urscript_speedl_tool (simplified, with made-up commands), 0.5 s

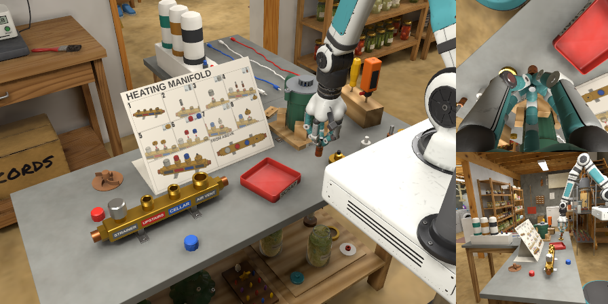R 236 655 943, -2 100 6, -54 -6 84, 6, tips 0 -10 146, 10 -3 146, 7 9 146, -7 9 146, -10 -3 147. Base. Camera 783, -2 59 81, 100 4 0

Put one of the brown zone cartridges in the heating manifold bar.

speedl(in_tool([0.227, 0.050, -0.048, -0.29, 0.03, -0.48]), a=5)
rq_move(248)
set_thumb([0.000, 0.000, 0.000])
set_index([0.000, 0.000, 0.000])
set_middle([0.000, 0.000, 0.000])
set_ring([0.000, 0.000, 0.000])
set_little([0.000, 0.000, 0.000])
set_base([0.000, 0.000, 0.000])
